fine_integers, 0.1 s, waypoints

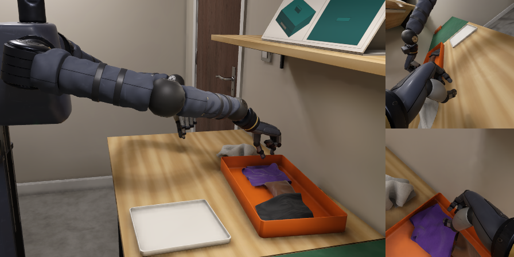R 763 -60 86, 21 5 -98, 95 24 22, 10, tips 15 29 124, 15 65 126, 7 43 74, -10 40 66, -22 39 60. L 509 150 95, 3 -21 -98, -12 97 -21, 10, tips 15 -29 125, 15 -65 125, 7 -44 74, -10 -40 66, -21 -39 60. Base. Camera 265 -1173 520, 20 94 -28, 98 -20 2
76279,-5984,8551,18414,23565,2572,1006,1476,2882,12437,1491,6489,12568,662,4289,7353,-983,3994,6619,-2152,3930,5999,50920,15042,9548,-1854,30983,-3299,987,1520,-2932,12459,1533,-6482,12528,651,-4357,7371,-983,-4017,6579,-2148,-3923,5971,0,0,0

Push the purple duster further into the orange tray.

74706,-5413,8821,17327,24733,2389,994,1483,2808,12462,1474,6459,12564,650,4244,7293,-987,4071,6588,-2132,3932,6011,50903,15052,9626,-1665,31021,-3426,1043,1521,-2897,12441,1538,-6492,12533,645,-4333,7371,-992,-4034,6514,-2150,-3938,5947,0,-1,12
